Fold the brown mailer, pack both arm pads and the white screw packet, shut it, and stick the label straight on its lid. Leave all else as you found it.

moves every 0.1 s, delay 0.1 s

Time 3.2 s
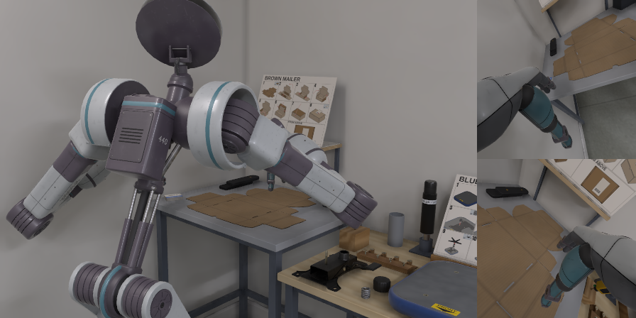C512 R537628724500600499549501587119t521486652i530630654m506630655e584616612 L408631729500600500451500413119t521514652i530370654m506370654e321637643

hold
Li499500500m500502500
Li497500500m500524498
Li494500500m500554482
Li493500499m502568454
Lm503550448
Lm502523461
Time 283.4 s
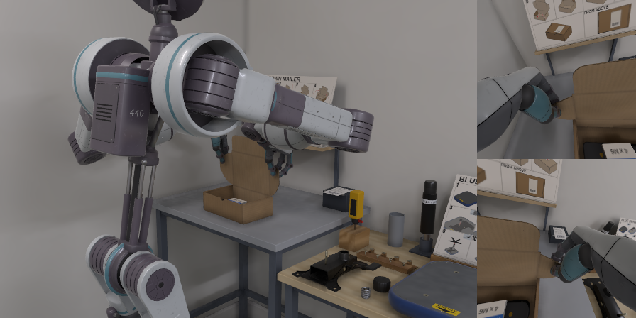C512 R533614714494595532594495532000t522547653i534563654m506567654e575556592 L479613774531595491457505410000t518453652i527437654m505433653e358584692

R488502496508518503500e486518509 L495503488495482493500e496520482
R486503496508518503500e484520509 L495503487496482493500
R486503497509518503500e483520510 L496504487496482492500
R486503498509518503500e482520510 L498503487496482492500
R486503500509517503500t504528488i494481490e480520510 L498504487495483492500t510473489i502519492m501508497
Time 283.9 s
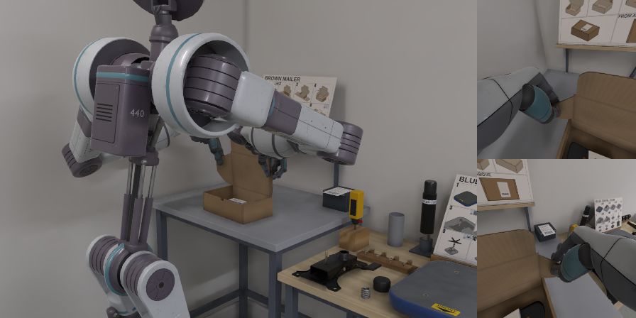C512 R528615712502589545600498500000t522547653i534563655m506566653e568565596 L477614769545589497489502401000t518452652i527436654m505433653e355594682

R486503501509515503500e481518509 L499504487496485493500
R486503501508513503500e483515509 L500504487496488493500
R487505501507510502500 L502505486497490494500
R487504502507508501500t505528488i495478490m500494498 L502504487497492494500
R488503503507508501500 L503503487497493493500
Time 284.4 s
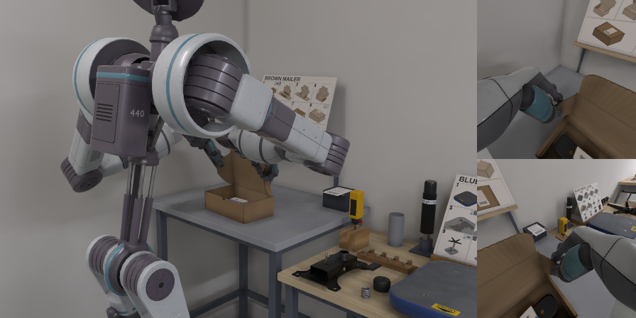C512 R523617712510583554597504476000t523547653i534566655m506564652e560574600 L476615764556583504513496401000t524453653i538435655m506435653e357604673

R487503504507507502500 L504505487498494493500i491521490m500505497
R487504504507507501500i501478490 L504505487499493494500
R488504504507508500500i503479491m501496498 L505504487499493494500
R488505504506509499500 L505504487500492494500
R488505505505509499500 L505505488500492495500
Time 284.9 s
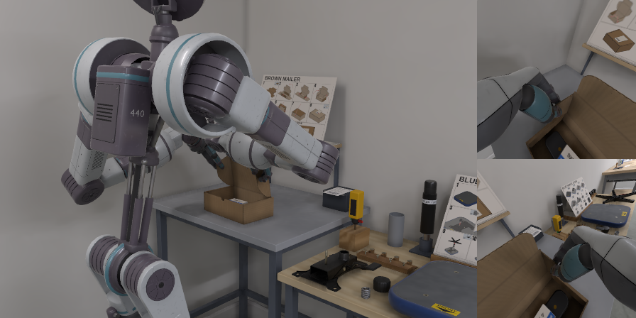C512 R518618713519576562592508461000t525548653i533568656m506563653e552580603 L476616759564576512527492404000t521452653i529433656m505436652e360613663

R491501506504505500500t499527488i492474488m500497499e484510505 L506504491500495497500i500523490m501503500
R494500504t496527488i489473487
R496500503 L505503497
Ri496474488 Li495525488m500502499
hold
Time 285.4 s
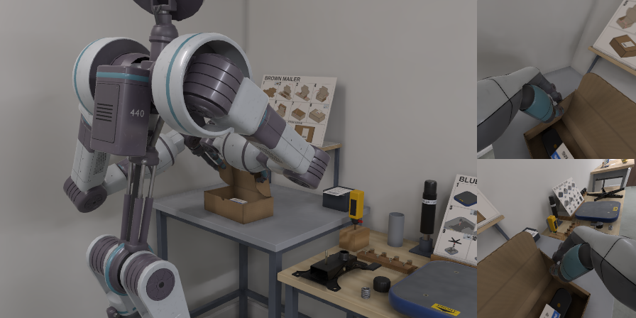C512 R517618714525574562588509454000t525548653i531569656m506564653e546584605 L477617757565574518535491407000t526452653i535432656m506437653e364618658

Rt501524490i498476490 Lt501476489i495524489m500501499
R494504502502498499500t501521492i500479492m500497499 L503504494501502498500t502479492i498521492m500501500
R491506502504499497500t501518493i500481492m500498499e492511498 L502507491502501496500t504482493i501519493m500500501
R490508500505499495500t500516494m500499500e490516496 L499510491503501494500t504483494i504517494
R490509499506498494500t498515494i497481492e491517494 L498511492505502493500t502485495m500499500
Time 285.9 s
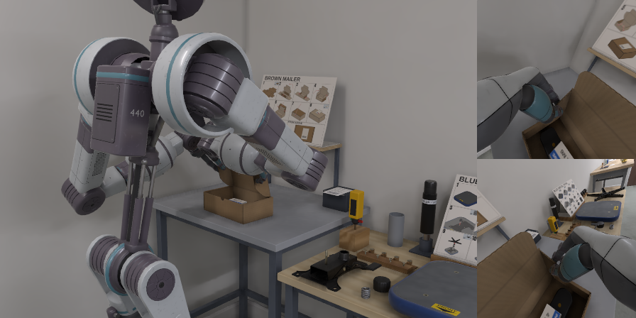C512 R515620713528571565588508454000t525548653i532569656m506564653e545585605 L477618756568571520535493407000t525452653i529430656m506435654e363619655

R490510498506498493500t498514495i497482493m501500500e490519491 L498511492506502493500t499487495m500502498
R490512496507498493500e487522489 L497513491506502492500i500517493
R490514496508498492500t498513495i498483494m500501500e486524487 L496515492507502491500t499487496i501517494m500501499
R491516495509498491500e486525485 L496517492508502490500t498487496
R491518495509498490500e485525485 L496518492509502490500i500516494
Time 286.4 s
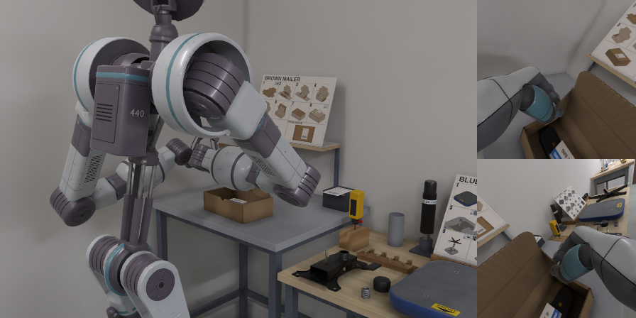C512 R512624711537558573589501455000t524547653i529570656m506565654e539596601 L473623753577558528534499406000t525453653i530431656m506437652e359624640

R492518496509498490500t501513496i500484495m500498499e484524485 L497518493509502490500t497488496
R493517497508499491500e484523484 L498517494508501491500
R495516497507499492500e484522484 L498516495507501491500
R496516498506498492500e486520484 L499517496508502492500
R497516498505497492500t499513496i499485494e488517484 L499516497508503493500
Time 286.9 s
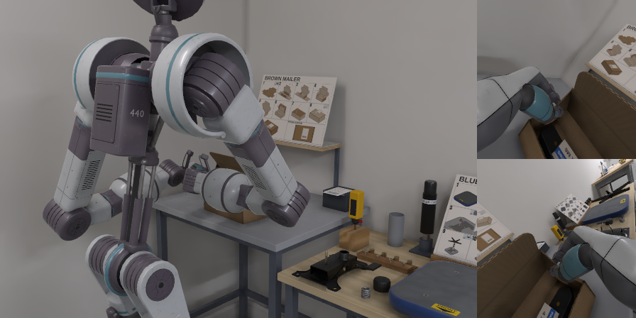C512 R509631708545540580589492454000t524546653i530568656m506564653e531608593 L470629751585540535534508406000t525453653i530431656m506436652e360629622

R498511499503497495500e493511489 L501511498
R499505501501498498500 L503505498502502498500
L504503499
Lt497488495
hold
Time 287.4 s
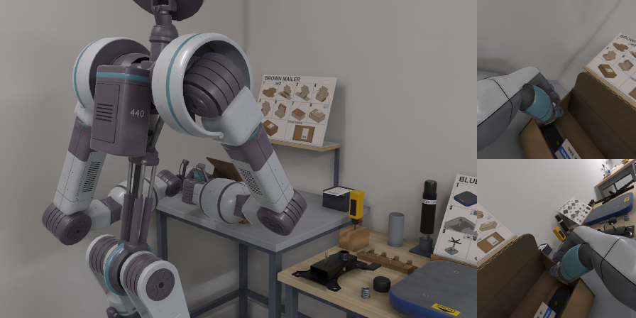C512 R509633707546533582589488455000t523546653i530568656m506564653e527613589 L469632751588533536534512407000t524453653i530431656m506436652e361631616

Rt499510497i499489496
R499502502t500503499i500496499e499502497
R499502502499498499500t500499500i500501500m500501500e497505494
R499502501498498499500e496507493
R499502500498498499500t500499500m500502500e496507493
R499501500i500499499m500502500e496506492
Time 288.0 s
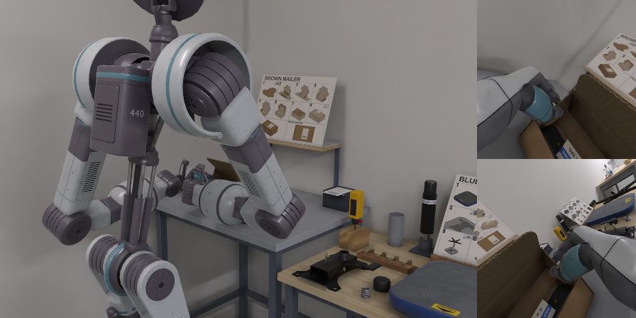C512 R508634707545534582589487456004t524545654i530573657m506565653e526615587 L470632750588533535533512406000t523453653i530432655m506436652e362631616

R499501500499498499500t500497500i500500499m500504500e495506492 Lt497488496
R498501499t499493499i500507499m500508500e495506492 Li500514495
R497501497499498499500t498491500i499511499m500511501e494508491
R490497491499499500500i499508497m500510501e486515485
R483494484t499498500i499503496m500507501e477521478
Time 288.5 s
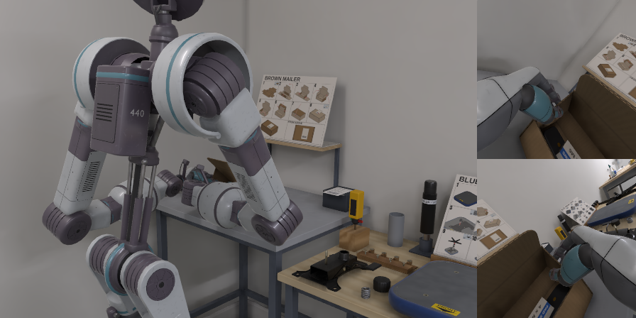C512 R507634706544535583590485459021t523537653i530582656m506575653e523618583 L470632750588533535533512406000t523454653i530433655m506436652e361631616

R478494479t499500500i500498499e469524474
R479493476499499499500t499499500i500499501m500503501e469524468
R489484468490492499500t499495500i500502502m500506501e488521456
R503471461481484498500t500491500i500506501m500509501e528507457
R516460474476478498500t500489500i500509500m500511500e556488478
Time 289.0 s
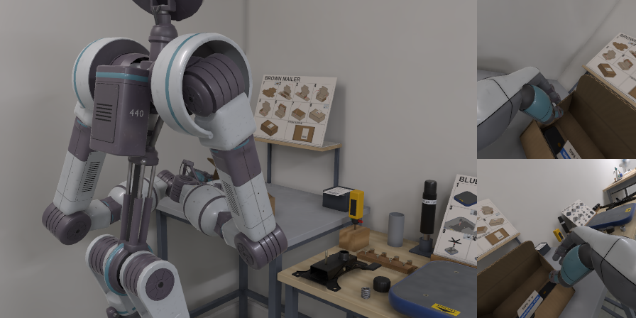C512 R498628693537544582593481468029t521534653i530583655m506583655e511630567 L470632750588533535533511406000t523454653i531433655m506436652e361631616

R522457495473476498500t500488500i500511500m500511500e560475501 L502501499500500501500
R524455509471475498500t500489500i500511500m500511500e555469516 Lt496487496
R522456513471475498500m500507500e549464524
R516461520471475498500e540461535
R510465529471475498500e530456547
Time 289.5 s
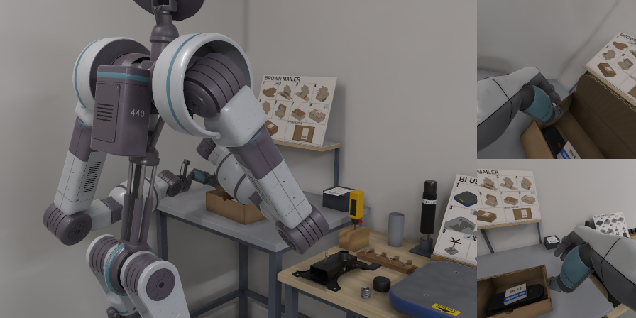C512 R507607691507580560595475522059t521518653i530598655m506598655e539618567 L470632750588533535533511406000t523455653i531434655m506436652e362631616

R501474541470475499500e517454558
R495479551471476499500e506451565
R490488555473477499500e495452564
R488496555476480499500e489453559
R485510554482484499500e494449551
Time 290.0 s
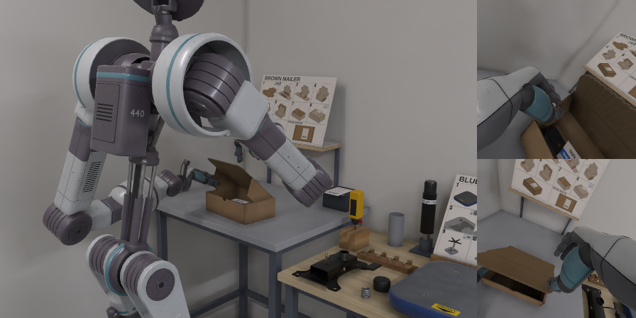C512 R505598713493599512574497567060t521518653i530598655m506598655e546594596 L470632750588533535533511406000t523455653i531434655m506436652e362631616

R484524552488489500500e500444543
R482533537493493500500e503451530
R481534520496496500500e502463520
R486525507499498500500e502481509
R495511502
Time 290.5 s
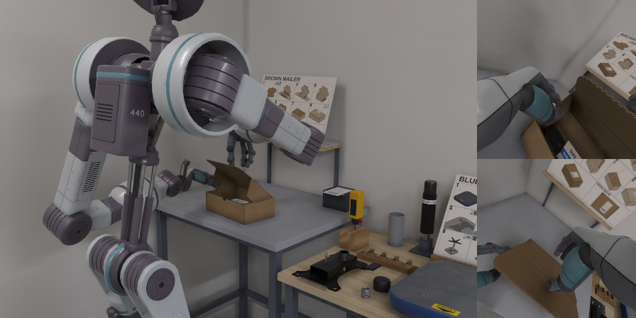C512 R496611731494599491563511577060t520518653i530598655m506598655e544569617 L470633750587534535533511406000t522455653i531434655m506436652e362631616

hold
Rt502499500
Rt503499500 Lt497489496i499510496
L499499501t499496499i500504499
L498499501501502501500t500501500i500499500
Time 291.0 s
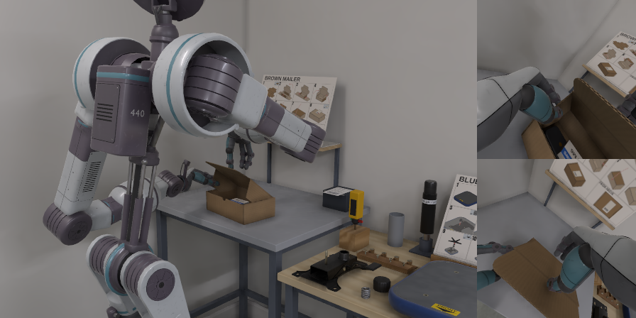C512 R496611731494599492562511578060t520518653i530598655m506598655e545567618 L470633750587533535533511406000t522455653i530434655m506436652e362631616

L497499501m500499500
L497500501501502501500t501500500i500499500m500498500
L497501501501502501500t501500500i500499500
L497501502501502502500t501501499i500497499m500497500
R500502500500500500500 L497501502t500505499i500492500m500493501
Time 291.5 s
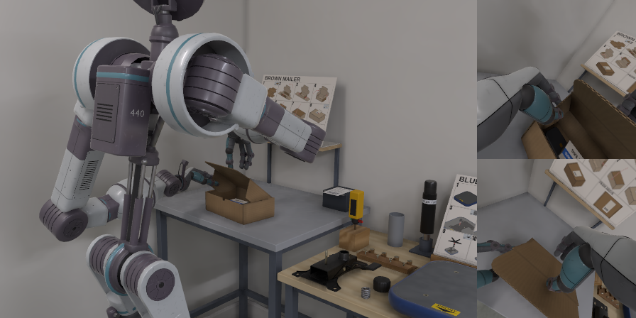C512 R496612731493599492562510577060t522518653i530598655m506598655e545567618 L469633751588534533530514406005t522459654i530432655m506434652e358629618

L496500501501501501500t500508499i500488500m500488502
L489497494t499508499i500491500m500489502
L481494486
L477494481500501500500t499500500
Rt499499501 L476496482t500496500m500499500e473487485
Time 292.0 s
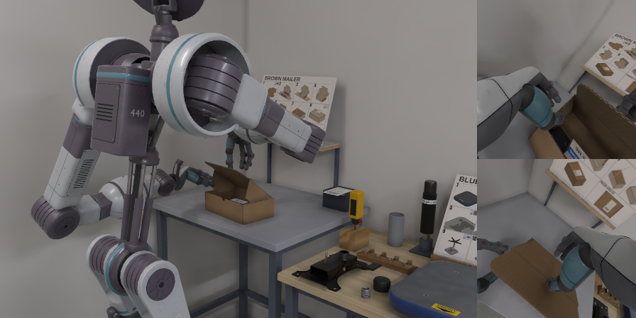C512 R496612731493599492562511578060t523518653i530598655m506598655e545567618 L464631747588535532528515405026t521468653i530421655m506422654e352627617

L477498498e477487497
R499502500 L480500515e483488512
R493507494t499497500e505492500 L481501526e485487522
R485513487e510484501 L484501528t500502500i499498500m500497500e488488524
R481515483e509484502 L503499531t500505500i499494500m500494500e504497531
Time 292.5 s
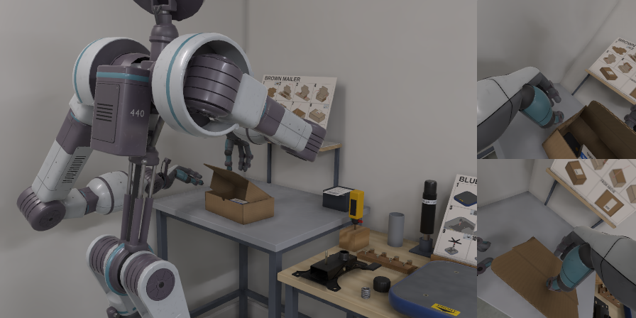C512 R494614729493599492562510577060t522518654i530598655m506598655e545566618 L452631751588535531528515405022t521464653i530421655m506421654e341620618

R481517483t499497500e503496500 L526498535t500509500i500491500m500491500e524506538
R483520485t499498500e498508498 L540497538t500511500i500489500m500489500e536511541
R486523488t499498499e496513496 L544497538t500512500i500489500m500489500e539509541
R488526489501500500500e496515496 L547499532501502501500t500512500i500489500m500489500e537506539
R489527490503500498500t500498499 L550498524503504502500t500512500i500489500m500489500e534502538
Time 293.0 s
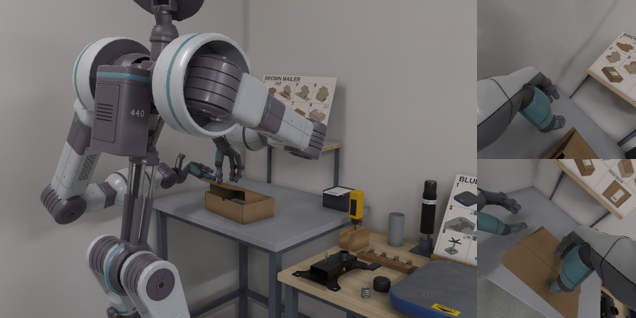C512 R485624721494599492563510577061t521517653i530598655m506598655e547565617 L468630770588535531527515405049t521477653i530407655m506407654e352621637

R490528491507500495500 L553498518504506503500t500511500i500489500m500489500
R491527493510500492500e494522492 L554498516505507503500t500511500i500488500m500488500
R495519495508500494500e494519493 L555498516505508503500t500511500i500488500m500488500
R498508498504500497500t501500501e497510496 L555500515505508503500t500512500i500489500m500488500
L554498513506509504500t500510500i500491500m500491500
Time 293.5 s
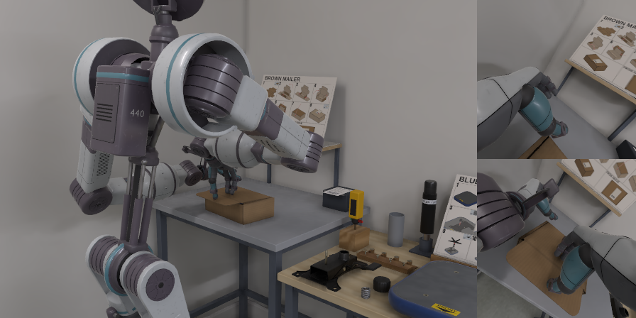C512 R481636718503600504563496578062t521516653i530598655m506598655e544575614 L495629779590537523514524404084t521494653i530389655m506389654e369620658

R500501500 L551500509507512505500
Rt501501500 L540499500511518507500
Rt501502500 L528499492515524508500m500499500
L520501487518528510500e492438559
Rt500502500 L519501486518530510500e504441553
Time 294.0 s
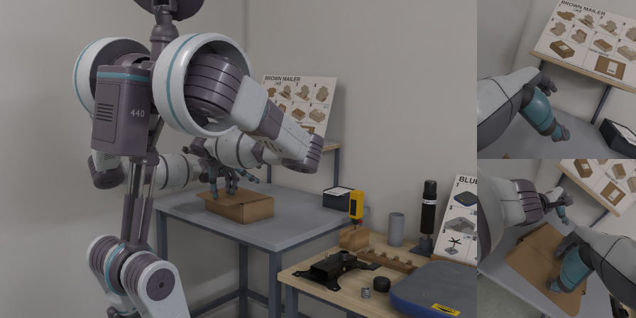C512 R481636718503600504563495578061t522517653i530598655m506598655e544575614 L517629780590544503482543412099t521502653i530382655m506382654e376604682

L521502485518531511500e517449546
L523503484518531512500e527456539
L524501483518531512500e536462533
L523498484518531512500e542466527
L511501485518531512500
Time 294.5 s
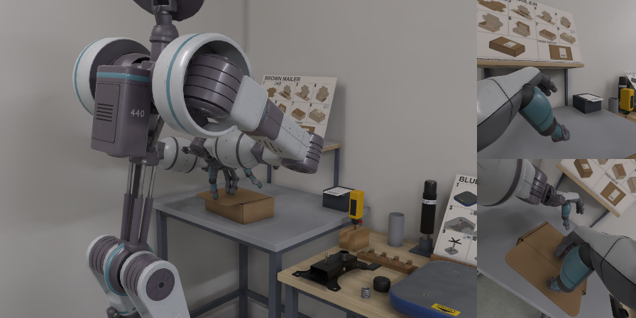C512 R481636718503600504563495578060t522518653i530598655m506598655e544575614 L528630771574564478434559453100t521502653i530382655m506382654e386581704

L497505487518531512500
R499504499505500496500t499499500e496515494 L486506490518531512500
R497508497512500490500e490531486 L483505491518531512500
R496512495516500488500e486541481 L482506489518531512500
R498511497517500487500e484541479 L483506488518531511500
